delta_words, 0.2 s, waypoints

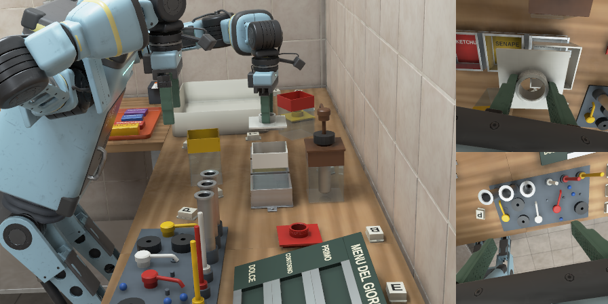R -132 336 1226, 0 100 0, -2 0 -100, 110. L 74 468 1592, -1 100 0, -21 0 -98, 42. Base. Camera 684, -2 33 94, 100 6 0

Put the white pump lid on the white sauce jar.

R right 0 L down 14 near 22 tipaway 0 close 10 B500500500
